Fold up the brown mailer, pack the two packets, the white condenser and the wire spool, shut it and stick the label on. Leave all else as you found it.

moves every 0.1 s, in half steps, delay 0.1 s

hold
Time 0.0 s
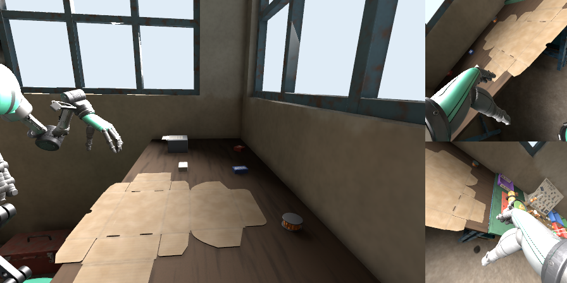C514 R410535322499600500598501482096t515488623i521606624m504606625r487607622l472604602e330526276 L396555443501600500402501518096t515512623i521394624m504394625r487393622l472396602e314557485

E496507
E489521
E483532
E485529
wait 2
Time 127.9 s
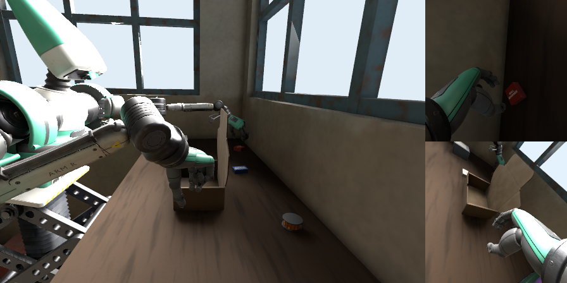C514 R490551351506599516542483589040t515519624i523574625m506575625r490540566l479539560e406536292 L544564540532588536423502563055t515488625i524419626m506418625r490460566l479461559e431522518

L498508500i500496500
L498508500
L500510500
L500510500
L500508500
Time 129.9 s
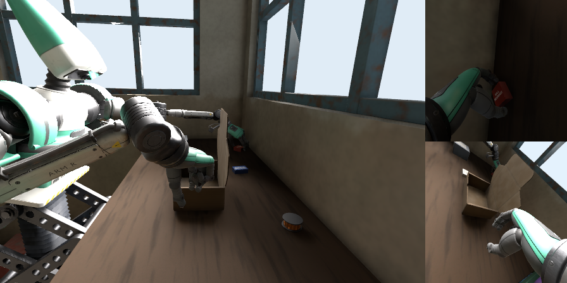C514 R490551351506599516542483589040t515519624i523574625m506575625r490540566l479539560e406536292 L544577540532588536423502563068t515495625i524412626m506412625r490460566l479461559e432528516

L498514500
L498512500
hold
hold
L502502502t500499500i502501500m500502500
L502496502t500495500i501505500m500505500
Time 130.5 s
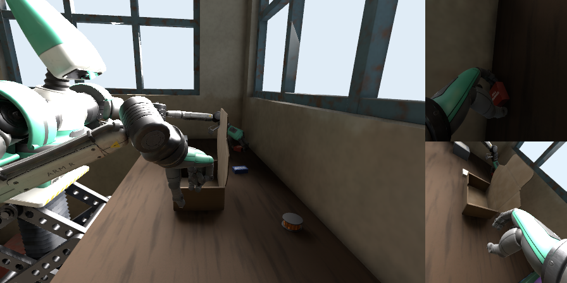C514 R490551351506599516542483589040t515519624i523574625m506575625r490540566l479539560e406536292 L544578540533588535423503563068t515495625i522412625m506412625r490460566l479461559e432529516

L502494502
Li500505500m500505500
Lt500496500i500505500m500505500
Lt500496500i500505500m500505500
Li500505500m500505500
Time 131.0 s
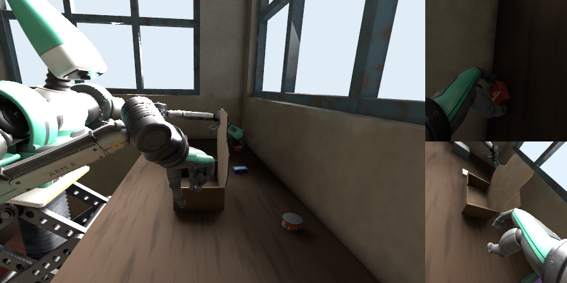C514 R490551351506599516542483589040t515519624i523574625m506575625r490540566l479539560e406536292 L544578540532588536423502563057t515490625i523418625m506418625r490460566l479461559e432528516

Lt500496500i500505500m500505500
Lt500496500i500505500m500505500
Lt500501500i500505500m500505500
Lt500497500i500501500m500501500
L500498500t500491499i500502500m500502499r500500498l500500499
L500488500t501485498i500503499m500504498r500500497l500500497
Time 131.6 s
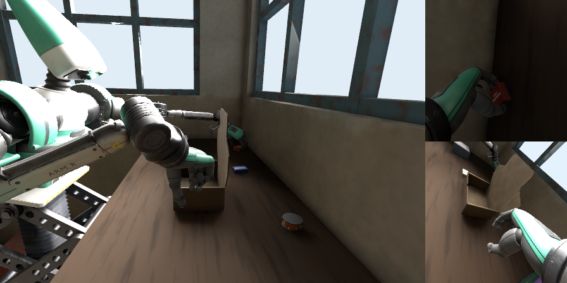C514 R490551351506599516542483589040t515519624i523574625m506575625r490540566l479539560e406536292 L544578540532588536423502563048t515488625i524425625m506425626r490460566l479461559e432528516

L500476500i500505499m500505498
L498458500t501486498i499508499m500508498r500500497
L498442500r500500497l501499498
L500428500l501499498
L500428498r500500497l501499498
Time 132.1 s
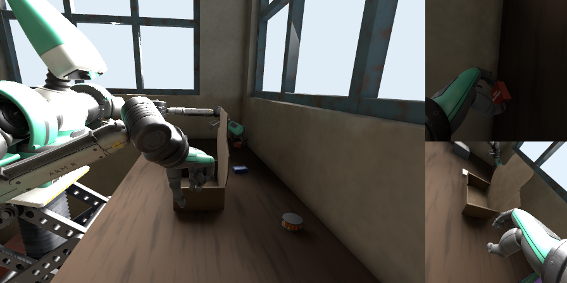C514 R490551351506599516542483589040t515519624i523574625m506575625r490540566l479539560e406536292 L544570540532588536423502563045t515485624i524424625m507424625r490460562l479460556e432525517

L500452498l500500498
L500480500r500499497l500500498
hold
Ll500499498
L496494496
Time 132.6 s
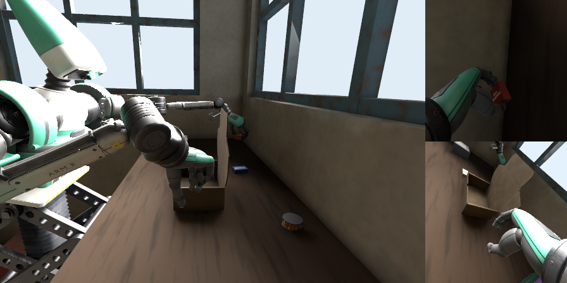C514 R490551351506599516542483589040t515519624i523574625m506575625r490540566l479539560e406536292 L544560540532588536423502563045t515485624i524424626m507424625r490459558l479460553e432521518

L487470483500504500500r499499499
L475446466500508500500
L453454440500514500500
L433480414500520500500t500486498r500499499l500499499
L423498404498522502500e427498554
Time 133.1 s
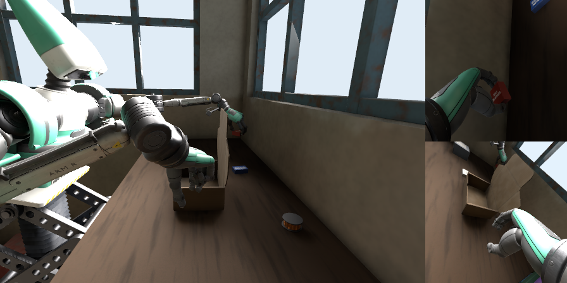C514 R490551351506599516542483589040t515519624i523574625m506575625r490540566l479539560e406536292 L539552533534588534426502568045t515485624i524424626m507424625r490458557l478459551e424519525

L424500400498522502500e439494541
L424498400498524502500
L424500398500524502500
L424498400498524502500
L424500400498524502500
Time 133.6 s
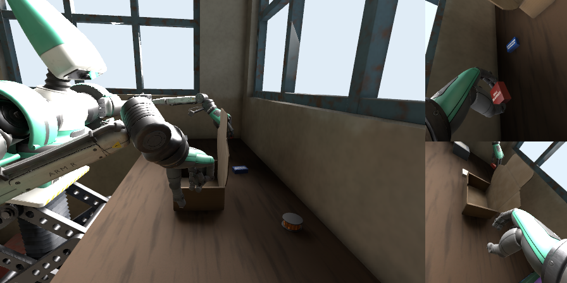C514 R490551351506599516542483589040t515519624i523574625m506575625r490540566l479539560e406536292 L520552507540588527442501581045t515485624i524424626m507424625r490458556l478458551e408518536

L426500402498522502500
L426498402500522500500
L426498400500524500500
L426498400498524502500
L430498398498522502500
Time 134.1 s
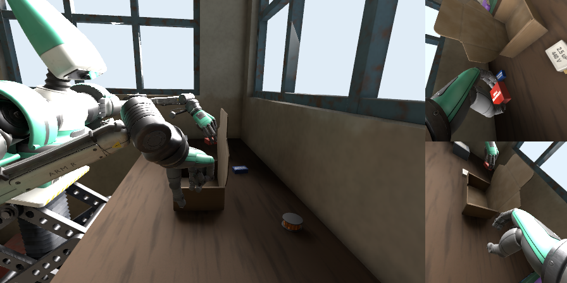C514 R490551351506599516542483589040t515519624i523574625m506575625r490540566l479539560e406536292 L500552480545588519459501591045t515485624i524424626m507424625r490458556l478458551e401518539

L438498397500522502500e519494493
L461500391500524502500e543492483
L485500384498524500500
L504500380498522500500
L511502383500522500500
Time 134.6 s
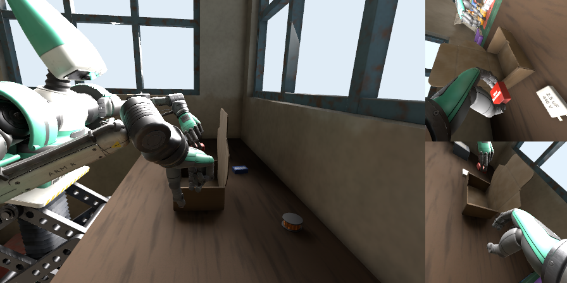C514 R490551351506599516542483589040t515519624i523574625m506575625r490540566l479539560e407536292 L488552452547588509479501598045t515485624i524424626m507424625r490458556l478458551e409518536

L511508393500522500500
L509520410500518500500
L505546442498510500500e535514467
L502572472498504500500e513522485
L500582494
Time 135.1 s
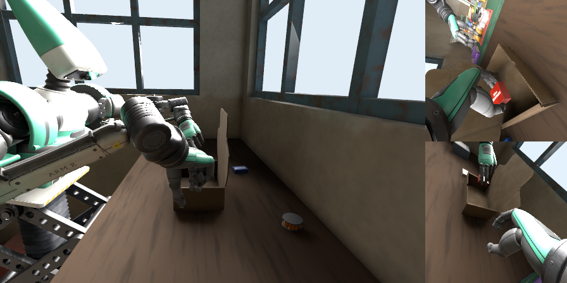C514 R490552351506599516542483589040t515519624i523574625m506575625r490540566l479539560e406536292 L490558427547588502495501600045t515485624i524424626m507424625r490458556l478458551e427520523

L498580500
L500560502
L500542502
L500522502
hold
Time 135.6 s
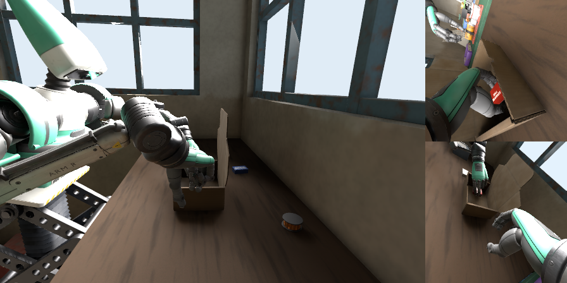C514 R490552351506599516542483589040t515519624i523574625m506575625r490540566l479539560e406536292 L491575426547588501495501600045t515485624i524424626m507424625r490458556l478458551e427527522

hold
hold
Lt500492499i500504499m500504499
Lt500499500i500501500m500501500
Lt500501500i500499500m500499500
Lt500501500i500498500m500498500
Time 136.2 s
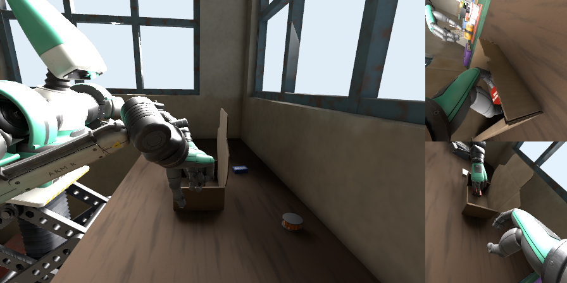C514 R490551351506599516542483589040t515519624i523574625m506575625r490540566l479539560e406535292 L491576426547588501495501600047t515486624i524424625m507424625r490458556l478458551e427528522

Lt500502500i500497500m500498500
Lt500502500i500497500m500497500
Lt500507500i500492500m500492500r500502502l500501501
Lt500508500i500490500m500490500r500502506l501503503
Lt500506500i500492500r500500505l500502504
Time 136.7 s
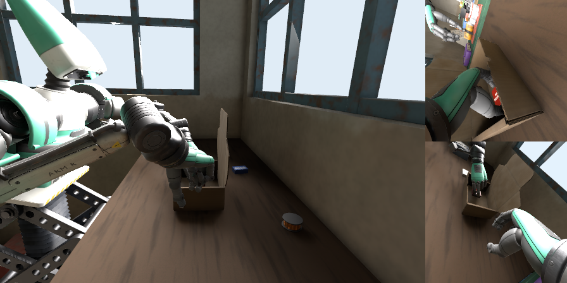C514 R490551351506599516542483589040t515519624i523574625m506575625r490540566l479539560e406535292 L491576426547588501495501600058t515491624i524417626m507418625r490459557l478458551e427528522

Lr500500504l501502506
Lr500500502
Lr500500502l501500504
L500498500r500500502l500500502
Lr500500502l500500502
L500480500r500500502
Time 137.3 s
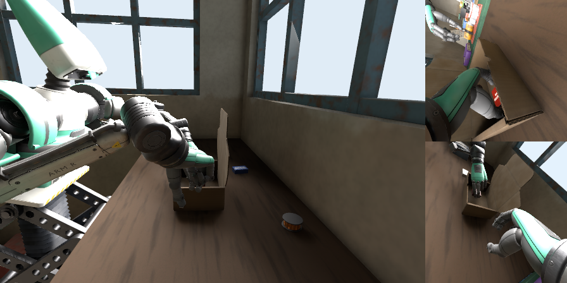C514 R490551351506599516542483589040t515519624i523574625m506575625r490540566l479539560e406535292 L491576426547588501495501600068t515495624i524412626m507412625r490459563l479461558e427528522

L498446498r500500502e502474502
L500418500e502462504
L500408502r500501501e502460502
L501418514
L503436538500500502500
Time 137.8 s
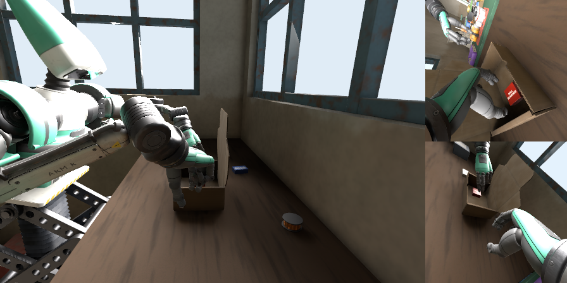C514 R490551351506599516542483589040t515519624i523574625m506575625r490540566l479539560e406535292 L490562426547588501495501600068t515495624i524412626m507412625r490459566l478461560e427521522

L507460569500498504500
L510482601500496504500
L511496619500496506500
L512500627500494506500
L514498628500494506500
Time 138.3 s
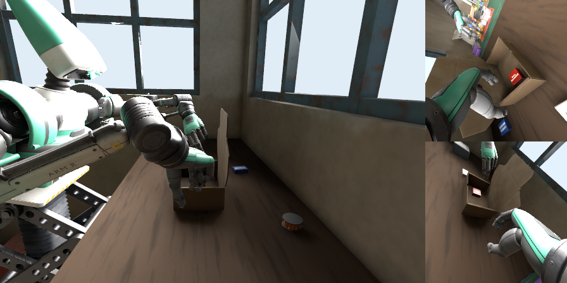C514 R490551351506599516542483589040t515519624i523574625m506575625r490540566l479539560e406535292 L492553446545589502493502600068t515495624i524412626m507412625r490460566l478461560e416519531

L512500625500496506500
L512498625500496506500
L512500627500494506500
L512498627500494506500
L512500625499496508500e479492508
